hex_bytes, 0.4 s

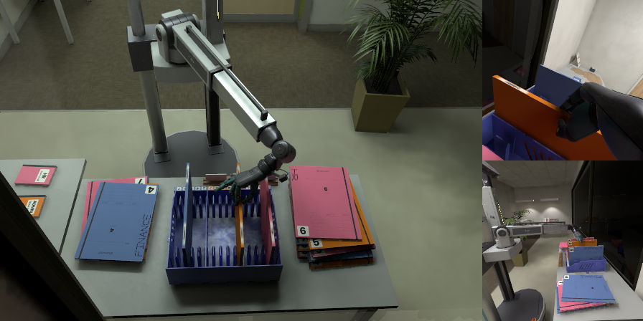R 39 1114 759, -15 91 -38, -97 -21 -11, 13, tips 11 41 119, 20 68 123, 4 69 124, -17 139 96, -38 120 82. Base. Camera 1359, 2 76 65, 100 -3 0

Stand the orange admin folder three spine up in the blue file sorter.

9139CD52E80A83282EFFF8439897677EF6CF79980D7757C08296168948506D58B9800800800
